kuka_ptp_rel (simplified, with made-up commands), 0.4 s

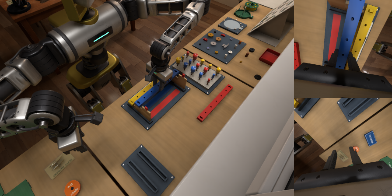R joints 103 74 -83 122 104 -104 -13, 339 -300 1022, 0 0 -100, 90 -44 0, 40. L joints 99 37 -102 127 91 -79 -4, 324 99 907, 1 -1 -100, -100 5 -1, 30. Torso joints 376. Base. Camera 618 -288 1527, -38 40 -83, 75 67 -2

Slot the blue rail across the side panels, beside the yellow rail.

L: PTP_REL {A1 -1.12, A2 -0.13, A3 -0.85, A4 -0.13, A5 -1.62, A6 0.72, A7 0.20}
L: GRIP(16.6)
